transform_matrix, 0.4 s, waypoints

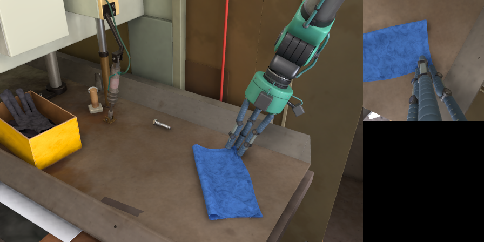R 222 -598 23, 40 -3 -92, 38 -90 20, 25. Camera 527 153 610, -17 -82 -54, -98 21 0
matrix: 0.834 0.381 0.398 0.222 0.428 -0.903 -0.032 -0.598 0.347 0.197 -0.917 0.023; gripper: 0.025

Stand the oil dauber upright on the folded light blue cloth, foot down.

matrix: 0.926 0.231 0.298 0.228 0.251 -0.967 -0.030 -0.599 0.282 0.103 -0.954 0.045
